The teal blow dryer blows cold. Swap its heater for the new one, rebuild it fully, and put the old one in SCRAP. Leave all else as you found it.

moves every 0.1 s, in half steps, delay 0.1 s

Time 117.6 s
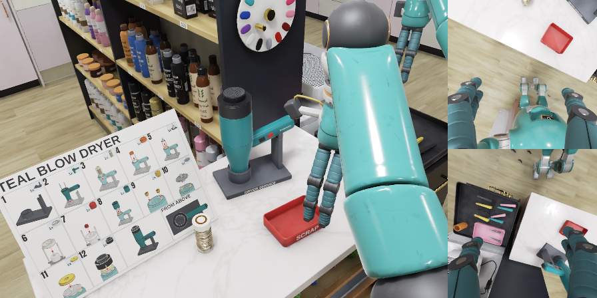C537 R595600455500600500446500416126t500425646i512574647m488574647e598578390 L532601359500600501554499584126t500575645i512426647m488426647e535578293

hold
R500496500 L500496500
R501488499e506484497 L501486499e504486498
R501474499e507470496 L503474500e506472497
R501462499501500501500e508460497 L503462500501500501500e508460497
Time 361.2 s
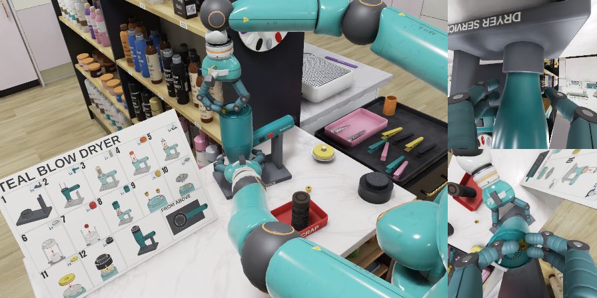C537 R489622450500600500405500531008t500487629i512512630m488513630e564570443 L494662454491534594400500490074t500546645i512455647m488455647e507609332

R495500502499616502500t500505498i500497499m500495498e495490496
R495500502497620501500m500494497
R498500506497620501500t500506497i500497499
R498500506498620499500t500506496m500492496
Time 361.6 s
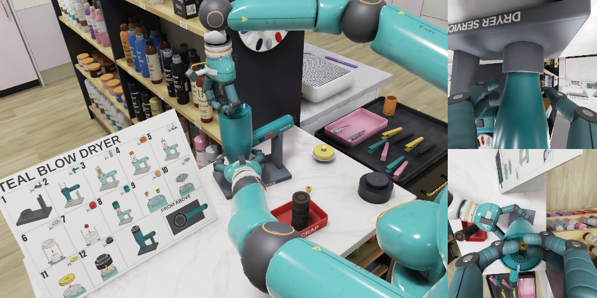C537 R489622451500600500445500583006t500488629i512509629m488513631e563568442 L494662454491534594400500490074t500546645i512455647m488455647e507609332

R500500506498620499500t500507496i500498499
R500502506498620499500i500498499m500491496
R502502505500620500500t500508495i500498499
R505502504500620500500t500509495i500498499m500490495e506488502
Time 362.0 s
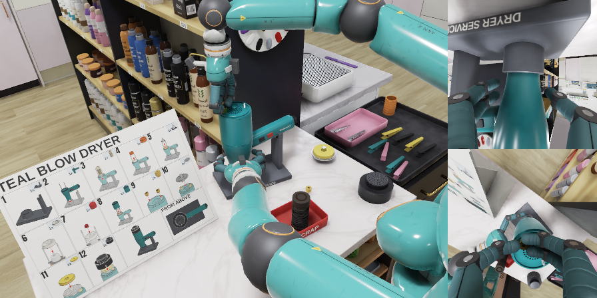C537 R488622452500600500530500595005t500488629i512507628m488513631e562568441 L494662454491534594400500490074t500546645i512455647m488455647e507609332

R505502504499620502500
R505502504497620501500t500508495i500499500
R507502505497620501500t500507496i500500501m500491496
R506502502498620499500t500506496i500501501
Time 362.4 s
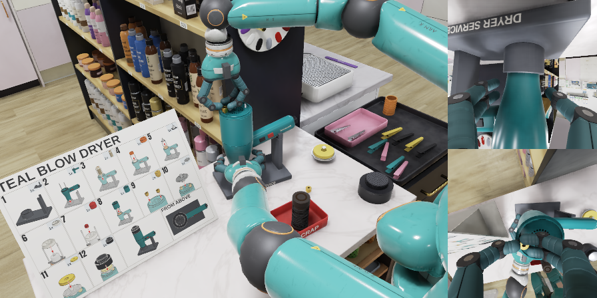C537 R489622453500600500593500536003t500489629i512505627m488514631e564566442 L494662454491534594400500490074t500546645i512455647m488455647e506609332

R507502499498620499500t500505497i500502501m500492497
R507502499498620499500t500504497i500502501m500493497
R505502498498620499500t500504498i500502501e507486499
R505502498498620499500t500503498i500502501m500494498
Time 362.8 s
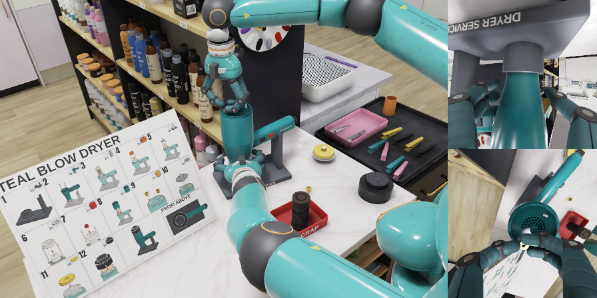C537 R490622453500600500587500450004t500488630i512506628m488513631e565564442 L494662454491534594400500490074t500546645i512455647m488455647e506609332

R504502495500620500500t500504498i500501500m500493497
R502502494500620500500
R500502494497620501500t500506497i500499500m500492497
R499502493497620501500i500499499m500492496
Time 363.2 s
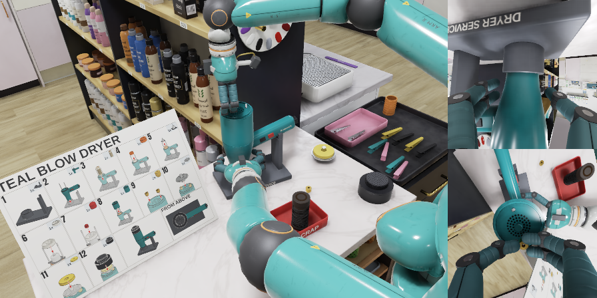C537 R491622452500600501504501400005t500488630i512508629m488513631e566562442 L494662454491534594400500490074t500546645i512455647m488455647e506609332

R499502493498620499500
R497502492498618499500
R496502494497618501500e495486491
R495502496497612501500
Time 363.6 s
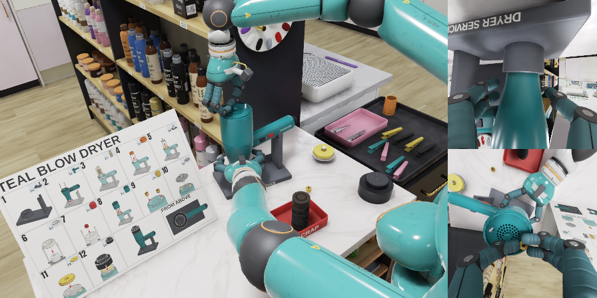C537 R491622451500600500425500434004t500488630i512507628m488513631e565560441 L494662454491534594400500490074t500546645i512455647m488455647e506609332

R497502497500572500500
R496502498500526500500
hold
R500502500
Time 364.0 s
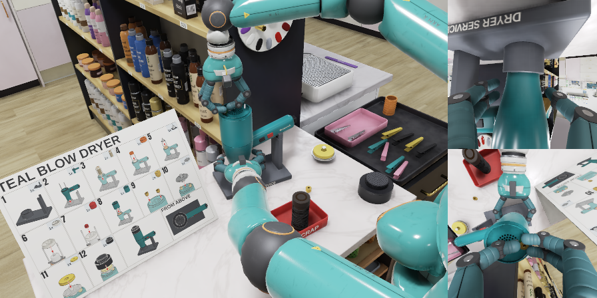C537 R490622450500600500402500482004t500488630i512507628m488513631e564558440 L494662454491534594400500490074t500546645i512455647m488455647e507609332

Rt500504498m500494497
Rt500501499m500498499
R500502500500490500500t500499500i500501500m500501500
R502502501500448500500t500498500i500502500m500502500
R504500502503404499500t500496500i500504500m500504500
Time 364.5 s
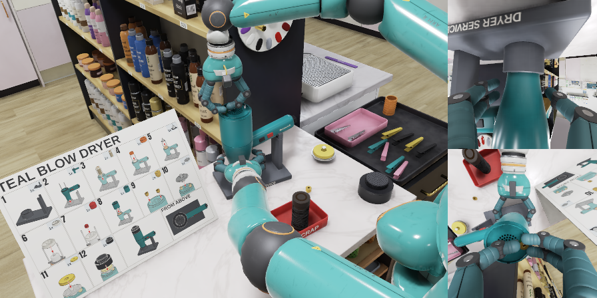C537 R490622450500600500402500479005t500488629i512507628m488513631e564558440 L494662454491534594400500490074t500546645i512455647m488455647e507609332

R505500504503384499500t500496500i500504500m500504500
R504498506502382501500m500502500
R503500508500380500500i500504501m500499500
R501500507502380501500i500504502
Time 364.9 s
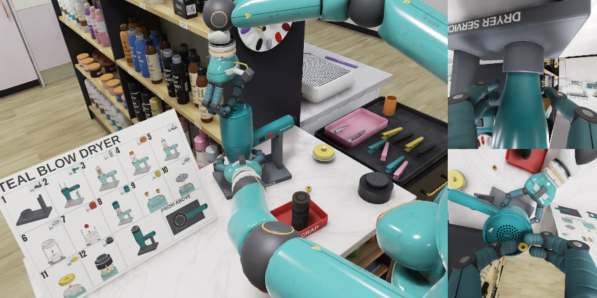C537 R491622451500600500445500416013t500484629i512511628m488517631e566561441 L494662454491534594400500490074t500546645i512455647m488455647e507609332

R498500504503380499500m500499499
R498500504503380499500
R496500505502380501500i500501501
R497500507502380501500i500501501e496504500
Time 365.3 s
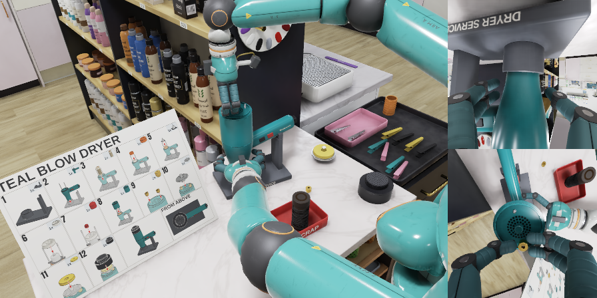C537 R491622452500600500520500402014t500483629i512514630m488516631e565563442 L494662454491534594400500490074t500546645i512455647m488455647e507609332

R496500505503380499500
R495500502503380499500
R496500500503380499500
R494500500502380501500
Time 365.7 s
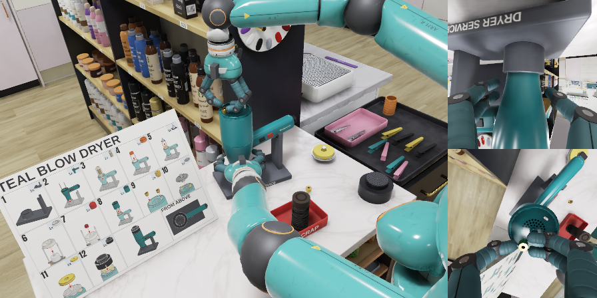C537 R490622453500600500593500464015t500483629i512515630m488516630e564565442 L494662454491534594400500490074t500546645i512455647m488455647e506609332

R494500500500380500500
R494502498501380498500
R495502496503378499500
R495500496502380501500
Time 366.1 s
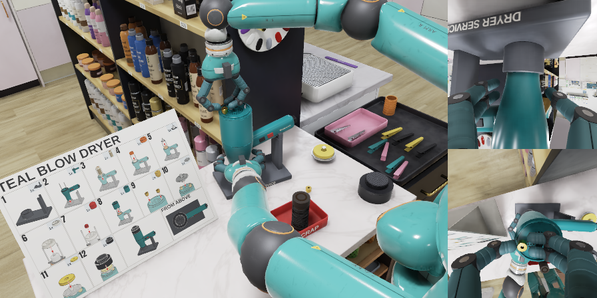C537 R489622453500600500591500541015t500483629i512515630m488516630e563567442 L494662454491534594400500490074t500546645i512455647m488455647e506609332

R498500495502380501500
R500500496502380501500e500498500
R500500494503380499500
R500498494503380499500
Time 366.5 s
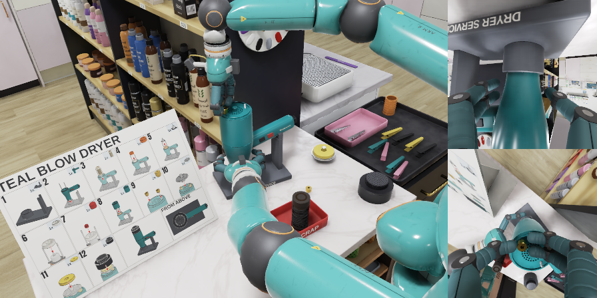C537 R488622452500600500514500599015t500483629i512515630m488516630e563568442 L494662454491534594400500490074t500546645i512455647m488455647e507609332

R502502494501380498500
R504500495500380500500
R505500498502380501500
R505500498502388501500
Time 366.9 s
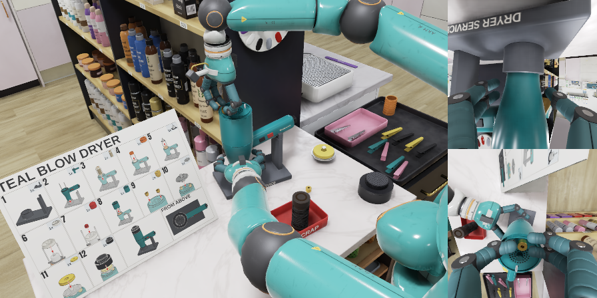C537 R489622450500600500432500573015t500483629i512515630m488516630e563569442 L494662454491534594400500490074t500546645i512455647m488455647e507609332

R503500499501430498500
R500500500500474500500
R498500499500496500500
hold
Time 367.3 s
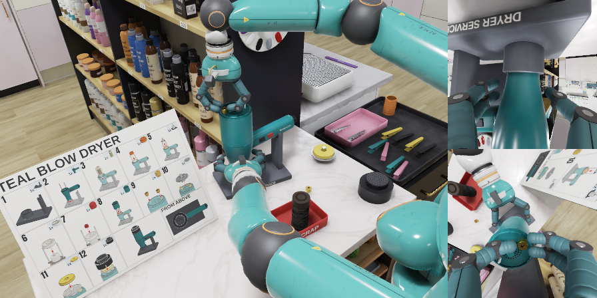C537 R489622450500600500404500528015t500483629i512515630m488516630e564570443 L494662454491534594400500490074t500546645i512455647m488455647e507609332

Rt500504500i500496500m500496500
Rt500505500i500495500m500495500
Rt500505500i500495500m500495500
R500500500500502500500t500499500i500495500m500495500
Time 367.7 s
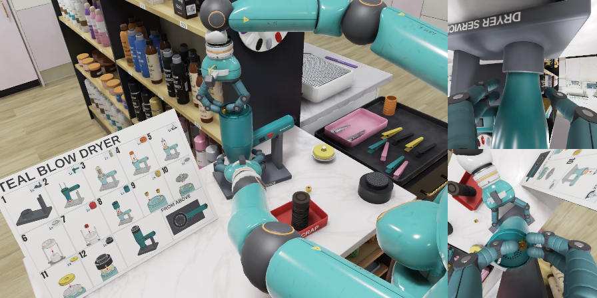C537 R489622450500600500404500528009t500486629i512512631m488513630e564570443 L494662454491534594400500490074t500546645i512455647m488455647e507609332

Ri500495500m500500499
R500502500500502500500i500495500m500500499
R500502500500510500500t500503499i500499499m500497499
R499500502500548500500t500509495i500496496m500492496
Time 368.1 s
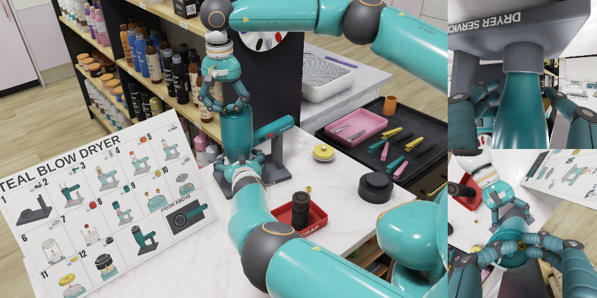C537 R489622450500600500404500529007t500485630i512507631m488512631e564570443 L494662454491534594400500490074t500546645i512455647m488455647e507609332

R497500503498590499500t500514492i500492494m500488494
R495500502497610501500t500515490i500492494m500486492
R497500503497614501500t500515490i500493497m500484492e497490497
R498502506498614499500t500515490m500483491
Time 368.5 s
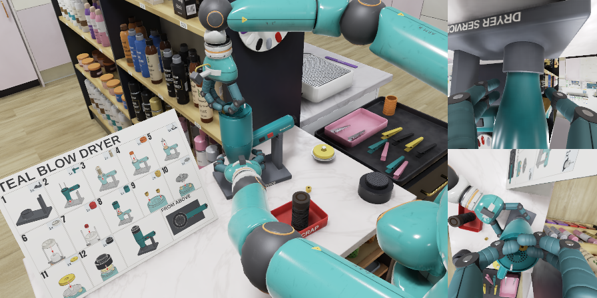C537 R488622450500600500434500575002t500488630i512500625m488513631e563569442 L494662454491534594400500490074t500546645i512455647m488455647e507609332

R497502507500614500500m500482491
R498502506500616500500i500497499
R500502506497616501500
R502502505497614501500
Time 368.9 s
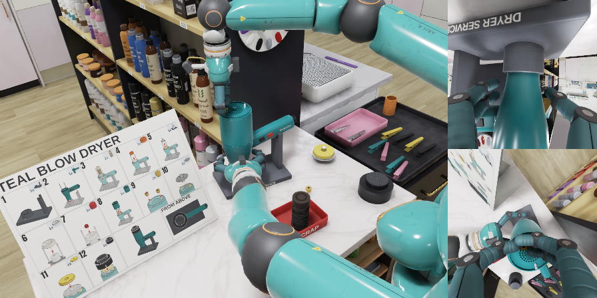C537 R488622452500600501514499599001t500488630i512498626m488514632e562568441 L494662454491534594400500490074t500546645i512455647m488455647e507609332

R504504506498614499500t500516489i500496498m500481490
R505504504498614499500
R505504504499614502500e507488503
R505504504499614502500
